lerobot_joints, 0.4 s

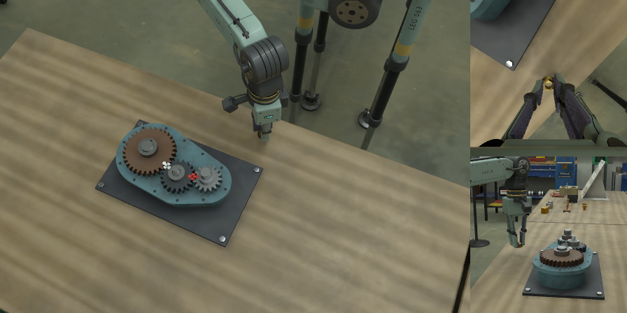R joints 86 98 -75 135 106 -95 -73, 539 -97 50, 1 0 -100, -83 -55 0, 19. Torso joints 599. Camera 1023 90 939, -40 -22 -89, -39 92 -6
{"j1.pos": 86.0, "j2.pos": 97.7, "j3.pos": -75.1, "j4.pos": 134.9, "j5.pos": 105.8, "j6.pos": -94.8, "j7.pos": -72.9, "grip.pos": 15, "t1.pos": 599.0}

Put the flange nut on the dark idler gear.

{"j1.pos": 81.0, "j2.pos": 101.9, "j3.pos": -73.2, "j4.pos": 116.9, "j5.pos": 108.4, "j6.pos": -99.5, "j7.pos": -103.5, "grip.pos": 9, "t1.pos": 599.6}
